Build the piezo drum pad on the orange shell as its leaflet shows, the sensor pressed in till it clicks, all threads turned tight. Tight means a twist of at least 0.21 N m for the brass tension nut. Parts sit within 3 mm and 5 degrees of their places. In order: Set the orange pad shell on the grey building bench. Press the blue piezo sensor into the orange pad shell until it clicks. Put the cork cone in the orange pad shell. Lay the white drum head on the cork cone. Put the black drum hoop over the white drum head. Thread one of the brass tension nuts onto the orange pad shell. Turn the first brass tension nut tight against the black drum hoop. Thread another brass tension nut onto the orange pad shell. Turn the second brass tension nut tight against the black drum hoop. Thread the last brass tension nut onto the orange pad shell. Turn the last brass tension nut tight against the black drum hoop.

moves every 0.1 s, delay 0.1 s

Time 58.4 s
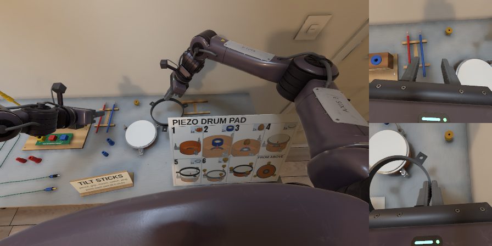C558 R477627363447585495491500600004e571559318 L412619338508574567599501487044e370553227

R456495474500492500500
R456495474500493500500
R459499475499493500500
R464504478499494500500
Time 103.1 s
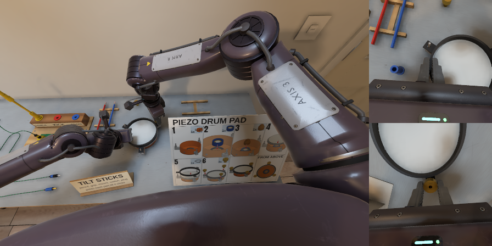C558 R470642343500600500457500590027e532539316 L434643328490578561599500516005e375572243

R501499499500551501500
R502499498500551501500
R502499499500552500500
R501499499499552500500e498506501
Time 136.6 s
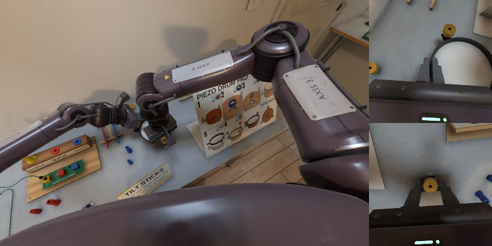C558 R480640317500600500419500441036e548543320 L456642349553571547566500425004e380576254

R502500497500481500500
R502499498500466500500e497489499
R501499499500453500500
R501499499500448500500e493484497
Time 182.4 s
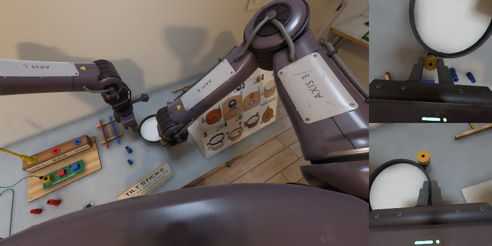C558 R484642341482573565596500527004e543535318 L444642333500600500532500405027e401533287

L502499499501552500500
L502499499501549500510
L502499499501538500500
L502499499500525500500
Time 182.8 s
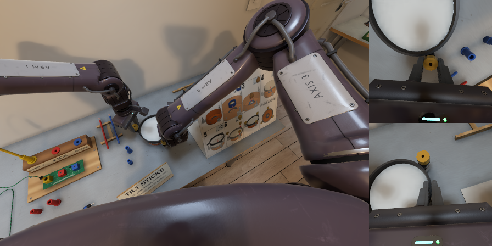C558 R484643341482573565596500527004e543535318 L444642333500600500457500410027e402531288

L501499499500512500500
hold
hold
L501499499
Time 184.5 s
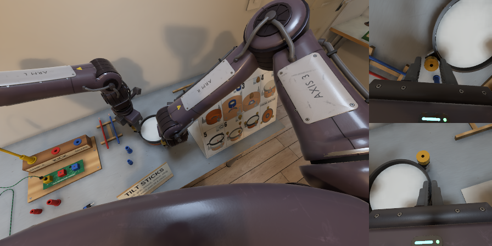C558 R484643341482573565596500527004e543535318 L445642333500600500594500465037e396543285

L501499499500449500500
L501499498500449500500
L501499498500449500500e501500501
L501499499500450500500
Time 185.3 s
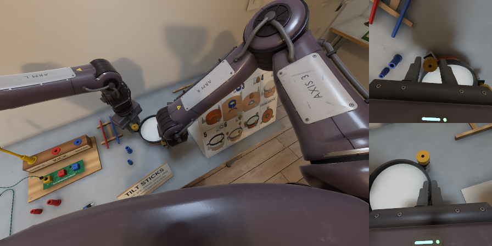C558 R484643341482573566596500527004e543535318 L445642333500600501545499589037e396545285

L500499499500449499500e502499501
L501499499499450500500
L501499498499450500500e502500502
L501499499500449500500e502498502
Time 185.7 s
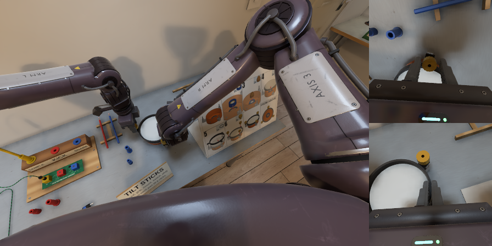C558 R484642341482573566596500527004e543534318 L445641333500600500469500595037e395545285

L501499499500449500500e502501502
L501500498500449500500e502499502
L501499499500449500500
L501499499500449500500e502506501
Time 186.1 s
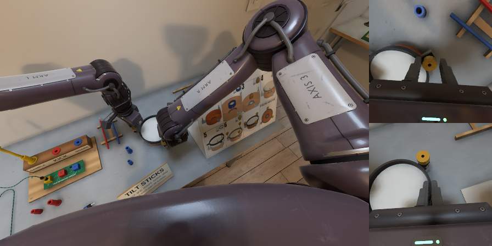C558 R484643341482573566596500527004e543535318 L445643333500600501411500545037e396546285

L500499499500450500500e501499501
L501499499500457499500
L501499499500466499500
L500499499500480500500e501502501
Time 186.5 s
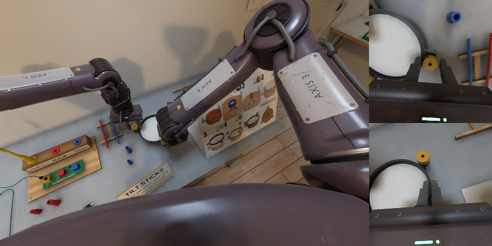C558 R484642341482573566596500527004e543535318 L445642333501600501403501477037e395546285

hold
hold
L502499499500500500483
hold
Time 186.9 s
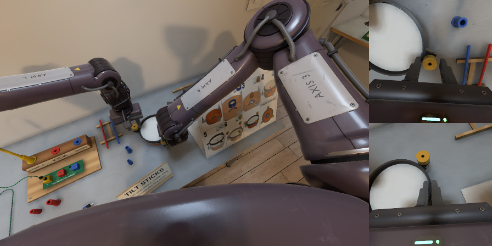C558 R484642341482573566596500527004e543535318 L444641333500600501406501466037e395546285

hold
hold
hold
hold
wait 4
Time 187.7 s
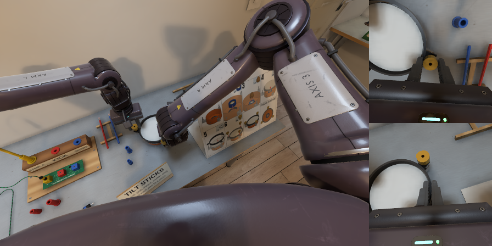C558 R484642341482573566596500527004e543535318 L445641333500600501406501466026e395546285

L500499499500504500500
L500499499500522500500
L500499499500542501500
L500499499500551501500e505490504
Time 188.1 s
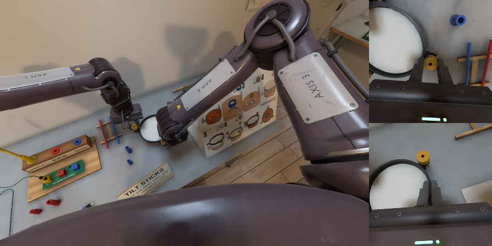C558 R484642341482573566596500527004e543535318 L445641333501600500402501480026e395546285

L500499499500552501500
L500499499501552501500e505489503
L499499499501552501500
L499499499501552501500e506489503
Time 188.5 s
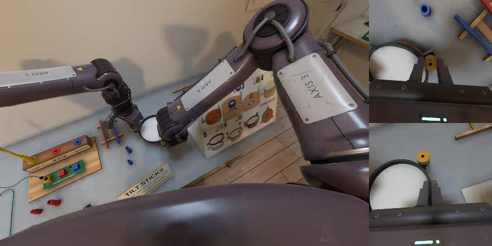C558 R484643341482573566596500527004e543535318 L445642333501600500416501555026e397542286

L499499499501552501500
L499499499501553501500
L498499500501552501500e507488503
L498499500501552501500
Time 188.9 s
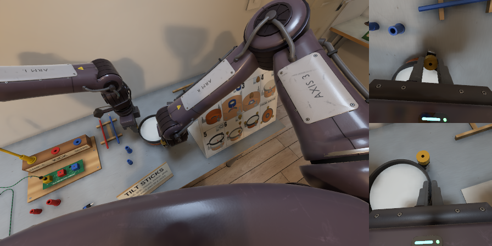C558 R484642341482573566596500527004e543535318 L445642333501600500481501598026e398537286

L498499500501552501500
L499499500501552501500e504495502
L499499501502552500500
L499499501502552500500e500500500
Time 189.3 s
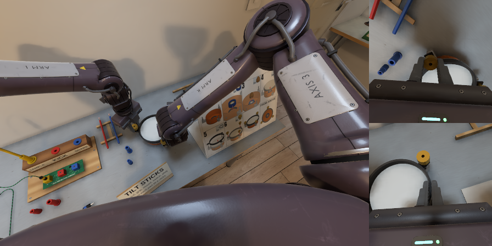C558 R484642341481573565596501527004e543535318 L445642333500600499557501582026e401533287

L499499501502552500500e499503500
L500499501501552500500e500503501
L500499501501553500500
L500499501502553500500e501502501
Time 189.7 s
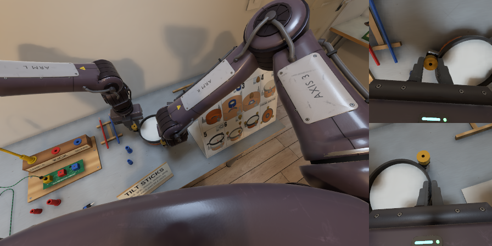C558 R484642341482573565596500527004e543535318 L445642333500600499599500516026e401533287

L501499500502552500500
L501499500501552500500e499502500
L501499500501552500500
L502499500501552500500e500503501
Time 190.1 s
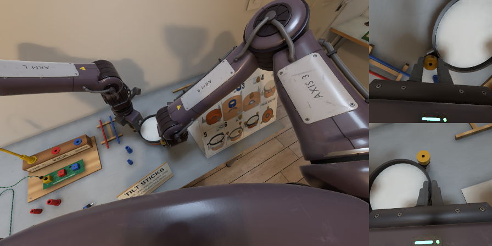C558 R484642341482573565596500527004e543535318 L444642333500600500574500433026e401533287

L502499500501552500500
L502499500501552500500e501502501
L502499500501552500500
L502499499501552500500
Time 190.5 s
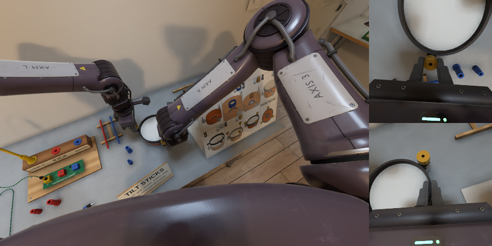C558 R484642341482573565596500527004e543535318 L444642333500600500513500401026e401533287

L502498499501549500511
L502498499501538500500
L501498500501525500500
L501498500501512500500
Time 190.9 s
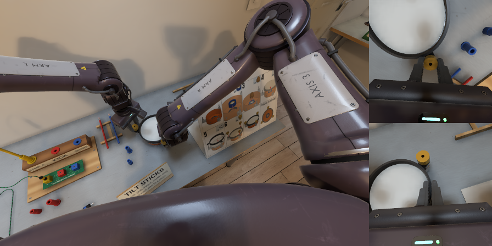C558 R484642341482573565596500527004e543535318 L444642333500600500446500416026e403529288

hold
hold
hold
hold
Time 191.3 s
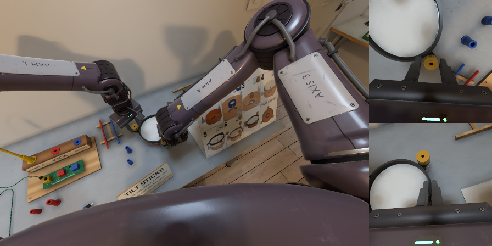C558 R484642341482573565596500527004e543535318 L444641333500600501437501422037e403528288

hold
L501500499500478500500
L501500499500457500500
L501499498500450500500
L501499498500449500500
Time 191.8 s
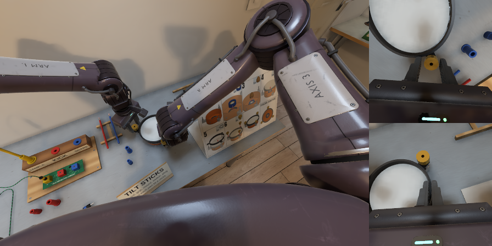C558 R484642341482573565596500527004e543535318 L445642333500600501465501406037e402531287

L501499499500449500500
L501499499499449499500
L501499499500449499500e497510500
L501499499500449500500
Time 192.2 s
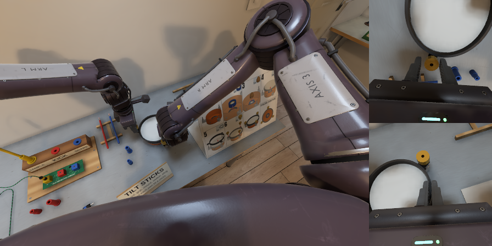C558 R484642341482573565596500527004e543535318 L445641333501600500542500409037e399537286

L501499499500450500500
L500500499500450500500
L501500499499449500500
L501499499499449500500e500509501
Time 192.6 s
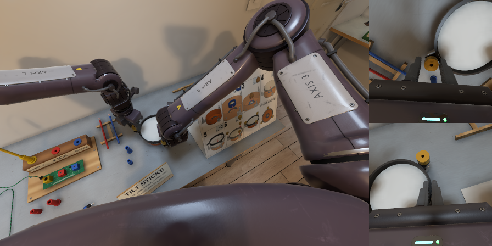C558 R484643341482573565596500527004e543535318 L444642333500600500597500474037e396543285

L501499499500450500500
L501499499500450500500
L501499499500449500500e501504501
L501499498500449500500e503499502
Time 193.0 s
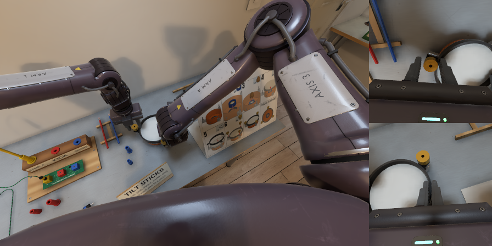C558 R484642341482573565596500527004e543535318 L444642333501600500587499550037e395545285

L502498499500449500500
L501499499499449500500e503498503
L500500499499450500500
L501499499500450500500e501502501
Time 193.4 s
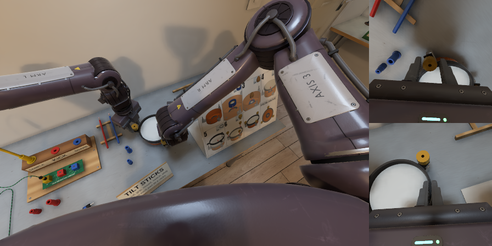C558 R484642341482573565596500527004e543535318 L444642333500600500535500594037e396545285

L501500498500449500500e503498502
L501499499500449500500
L501498500500449500500e501501501
L501499499500449500500e502498502
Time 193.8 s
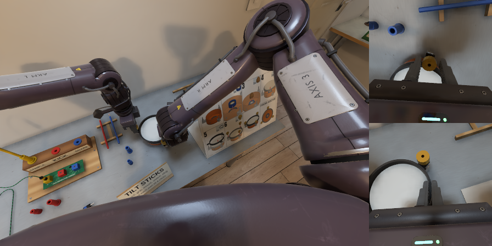C558 R484643341482573565596500527004e543535318 L445642333500600500459500591037e395546285

L501498499500450500500
L501500498499450500500e502500502
L501500499500449500500
L501498500500450500500e501505501
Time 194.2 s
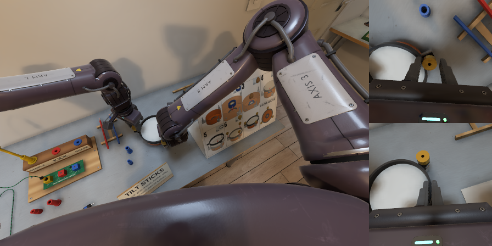C558 R484643341482573565596500527004e543535318 L444642333500600500407500536037e396546285

L501499499500456499500
L501499499500466500500
L501499498500481500500
L501499499500493500500
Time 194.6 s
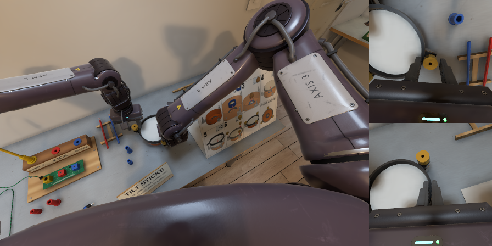C558 R484642341482573565596500527004e543535318 L444642333500600500404500472037e395548285

hold
L501499499500501500484
hold
hold
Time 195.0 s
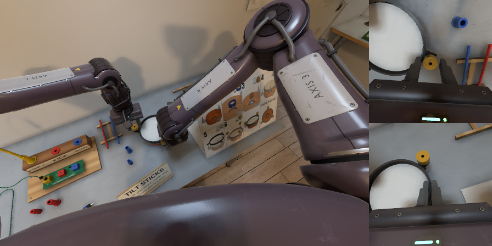C558 R484642341482573565596500527004e543535318 L445642333500600500406500466037e395548285

hold
hold
hold
L501500499500503500492
L501500499500522500500e504495503
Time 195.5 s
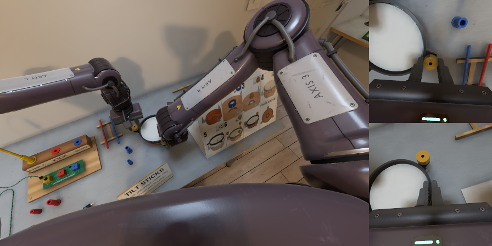C558 R484642341482573565596500527004e543535318 L445642333500600500406500466027e395548285

L501500499500542500500
L500500499501550501500
L500499499501552501500e504490503
L499499499500552501500
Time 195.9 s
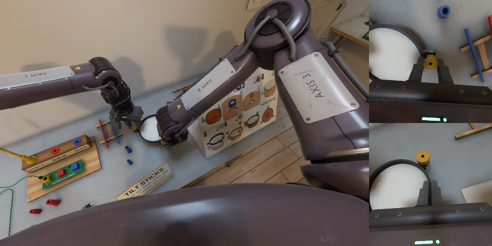C558 R484642341482573565596500527004e543534318 L445641333500600500402500518027e395545285

L499499499500552501500
L499499499501552501500e504489502
L499499499501552501500
L498499500501552501500
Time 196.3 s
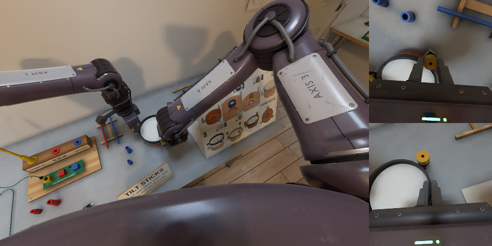C558 R484642341481573565596501527004e543535318 L445642333501600500445500583027e397541286

L498499500501552501500e508488504
L498499500501551501500
L498499500501551501500
L499499501501552501500e509488504
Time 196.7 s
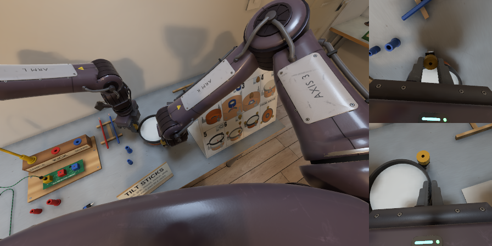C558 R483642341481573565596501527004e543535318 L445642333501600499521500598027e399536287

L499499501502552501500e504495502
L499499501502552501500
L500499501501552500500e501501501
L500499501501552500500
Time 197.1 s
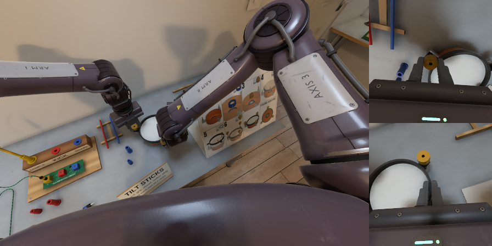C558 R484642341482573565596501527004e543535318 L445642333500600499590500544027e401533287

L500499501502552500500e501502501
L501499501502552500500
L501499501501552500500e500503501
L501499501501552500500
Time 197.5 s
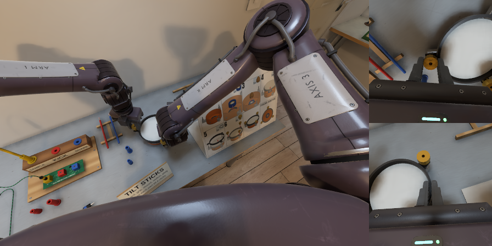C558 R484642341482573565596500527004e543535318 L444642333500600500597500477027e401532287

L502499500501552500500e499502500
L502499500501552500500
L502499500501552500500e501502501
L502499500501552500500
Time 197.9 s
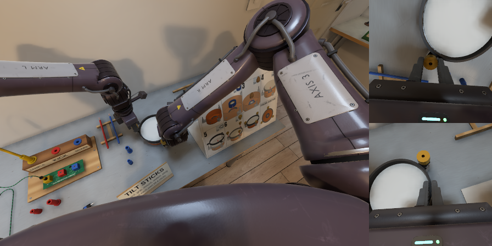C558 R484642341482573565596500527004e543535318 L444642333500600500551500414027e401533287

L502499500501552500500e500503501
L502499499501552500500
L502499499501549500510
L502499499501538501500
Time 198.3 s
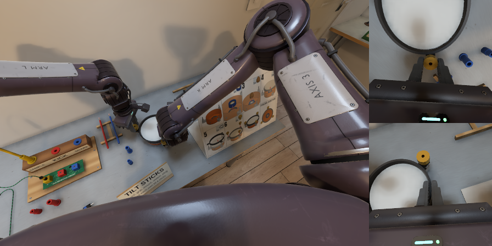C558 R484642341482573565596500527004e543535318 L444642333501600500465500406027e402531287

L502499499501525500500
L501499499500512500500
hold
hold
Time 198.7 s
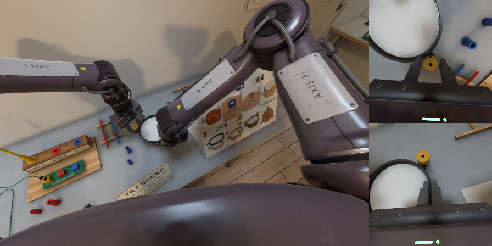C558 R484642341482573565596500527004e543535318 L445642333500600500437500422037e402530287

hold
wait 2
L501499499500478500500
L501499499500457500500
L501499499500450500500
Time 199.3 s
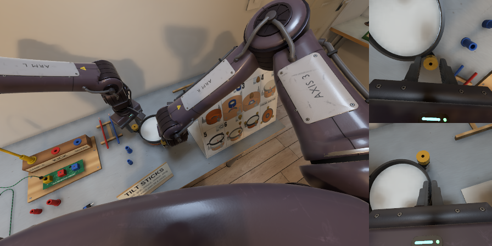C558 R484642341482573565596500527004e543535318 L444642333500600500448500414037e402531287

L501499499500449500500
L501499499500449500500
L501499499500449500500
L501499499500450500500
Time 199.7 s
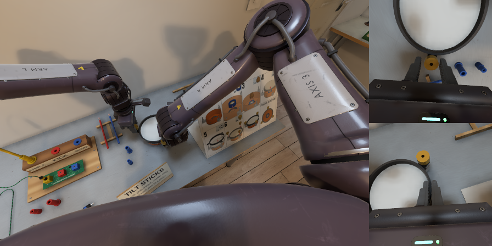C558 R484642341482573565596500527004e543535318 L445642333500600500523500403037e399537286

L501499499500449500500e498509500
L501499499500449500500
L501499499500450500500
L500500498500450500500
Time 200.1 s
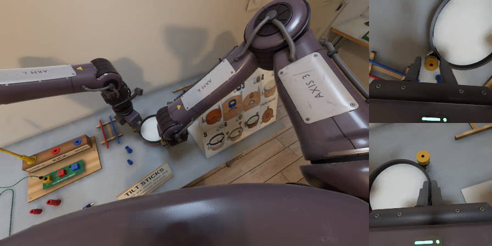C558 R484642341482573565596500527004e543535318 L445641333500600500590500456037e397542286

L501499499500449500500
L501499499500449500500e501509501
L501499499500449500500e502501502
L501499499500449500500e502497502
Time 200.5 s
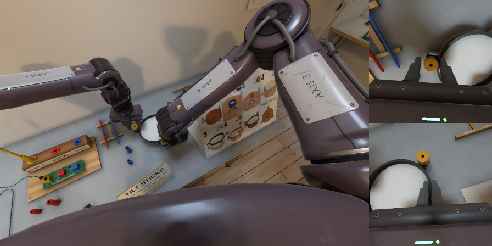C558 R484642341482573565596500527004e543534318 L444641333500600500597500522037e396545285

L501499499500450500500
L501500498500450500500e503500502
L501499499500449500500
L502498499500449500500e502499502
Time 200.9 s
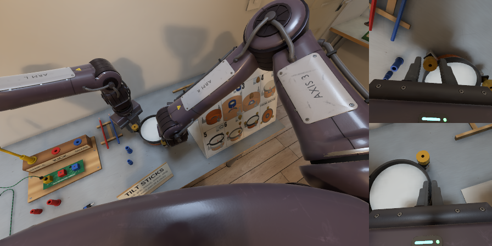C558 R484643341482573566596500527004e543535318 L444642333500600500553500585037e396545285

L501499499500449499500e503497502
L501499499500449500500
L500500499499449500500e502501502
L501499499500449500500
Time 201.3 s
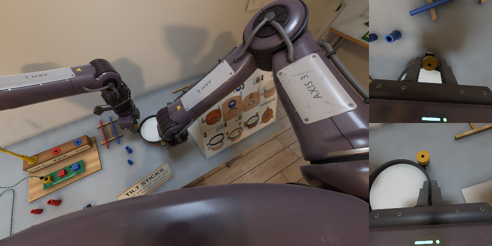C558 R484643341482573566596500527004e543535318 L444642333500600500478500598037e396546285

L501498499500449500500e501502501
L501499499500450500500e502497502
L501499499500450500500
L501499499500449499500
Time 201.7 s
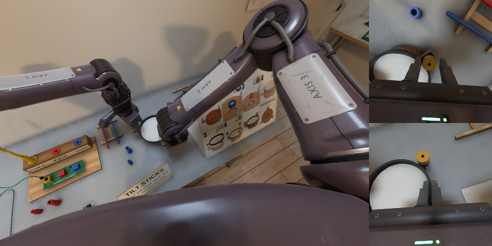C558 R484643341482573566596500527004e543535318 L444642333500600500416500554037e396546285

Re501501500 L500500499500450499500e500508500
L500499499500456500500
L502499499500466500500
L502499499500481500500
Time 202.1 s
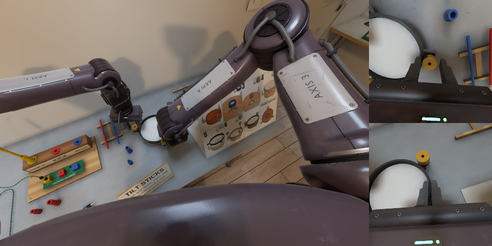C558 R484642341482573566596500527004e543535318 L444642333500600501401500483037e395548284

L501499498500493500500
L501499499500499500500
L501499499500501500475
L501499499
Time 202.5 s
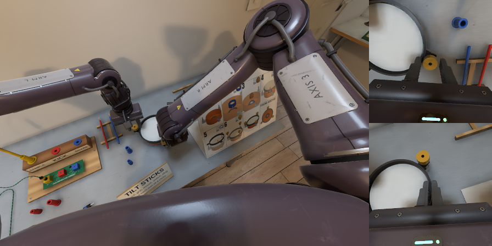C558 R484643341482573566596500527004e543535318 L445642333500600500406501466037e395549284

hold
hold
hold
hold
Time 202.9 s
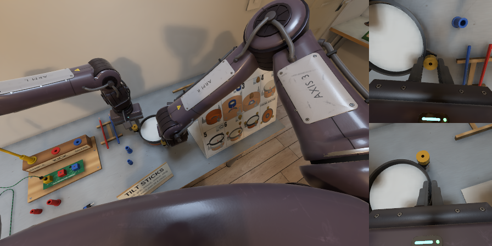C558 R484643341482573566596500527004e543535318 L445642333501600500406501466027e395549284

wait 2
L500499499500523501500
L501499499500546501500e506483505
L500499499500553501500e508479506
L500499499501554501500
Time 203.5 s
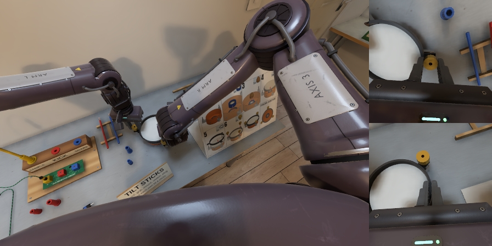C558 R484642341482573566596500527004e543535318 L445642333501600500402501521027e396544285

L500499499501554501500e505488503
L499499499501554501500
L499499499501554501500
L499499499501554501500
